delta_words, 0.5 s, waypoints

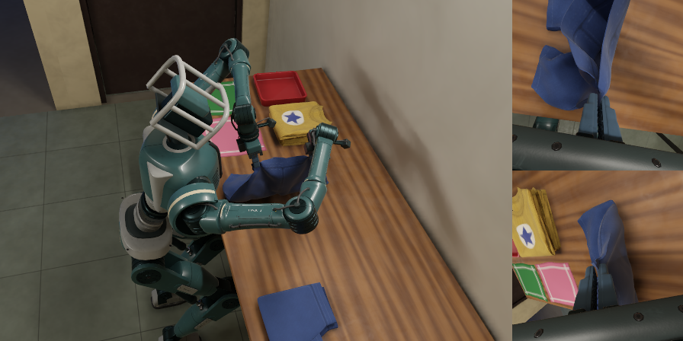R 255 1169 1243, -5 89 46, 23 46 -86, 4. L 56 1169 1198, 22 98 -2, 25 -8 -97, 4. Base. Camera 1384, 3 71 70, 100 -5 0

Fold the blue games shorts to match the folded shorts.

R right 20 down 70 near 60 tipnear 7 tipleft 1 open 2 L right 20 down 70 near 70 tipnear 3 cw 1 tipleft 4 close 4 B500500500
